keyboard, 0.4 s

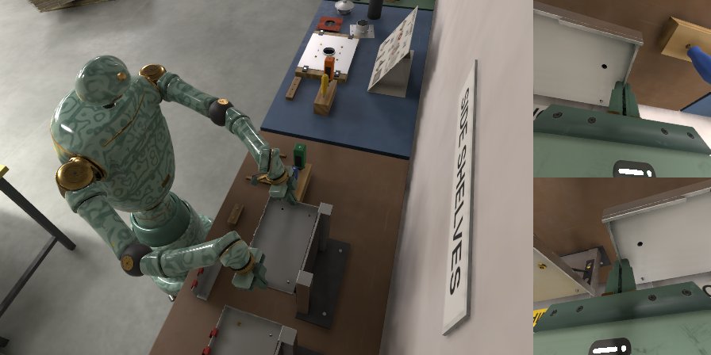R -90 1056 402, 33 94 -11, 33 -1 95, 2. L 11 1055 692, 33 94 -10, 32 -1 95, 2. Base. Camera 1273, -6 80 60, 100 7 0

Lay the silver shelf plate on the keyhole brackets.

R> a1 f2 x2 L> f1 x2
